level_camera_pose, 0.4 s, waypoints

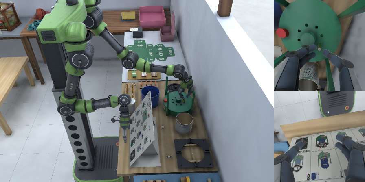R -111 1188 978, 0 100 0, 6 0 100, 87, tips 0 -53 146, 12 52 147, -12 52 147. L 311 1193 1325, -4 100 -1, 100 4 6, 16, tips 0 17 145, 12 -16 147, -12 -16 146. Base. Camera 1327, -2 65 76, 100 4 0
R472797495500600500506500600087t500500500i500500500m500500500 L578798581496600499600504506016t500500500i500500500m500500500 B500500500

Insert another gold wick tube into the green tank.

R472797495500600500506500600088i500501500m500501500 L539792585499600500599501515016t500499500i500501500
